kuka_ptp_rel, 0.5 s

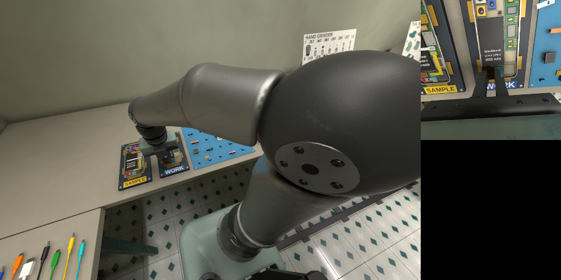R joints -15 -4 16 124 1 60 31, 329 185 35, 0 0 -100, 0 -100 0, 13. Torso joints 330. Camera 5 124 485, 61 -22 -76, -33 -94 0

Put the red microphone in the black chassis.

PTP_REL {A1 -0.10, A2 0.26, A3 0.21, A4 0.24, A5 -0.33, A6 -0.47, A7 1.00}
GRIP(9.5)
